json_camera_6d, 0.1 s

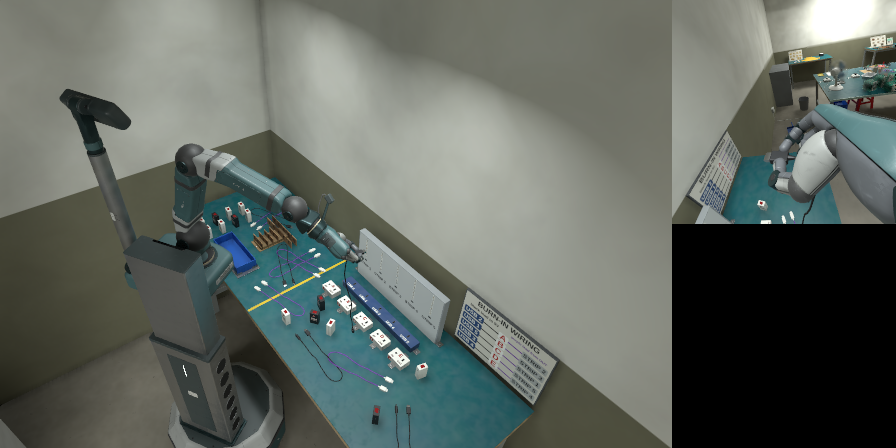R 71 91 1403, 70 34 63, 31 65 -70, 5, tips 16 31 109, 18 56 111, 6 45 62. Base. Camera 1617, 1 -76 -65
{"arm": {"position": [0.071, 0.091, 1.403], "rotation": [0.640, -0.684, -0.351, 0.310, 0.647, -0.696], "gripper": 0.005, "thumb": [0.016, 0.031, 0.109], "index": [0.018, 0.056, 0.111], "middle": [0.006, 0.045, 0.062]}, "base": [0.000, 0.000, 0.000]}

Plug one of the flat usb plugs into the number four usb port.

{"arm": {"position": [0.071, 0.091, 1.403], "rotation": [0.639, -0.684, -0.351, 0.310, 0.647, -0.696], "gripper": 0.000, "thumb": [0.016, 0.042, 0.101], "index": [0.023, 0.036, 0.096], "middle": [0.006, 0.045, 0.062]}, "base": [0.006, 0.000, -0.106]}
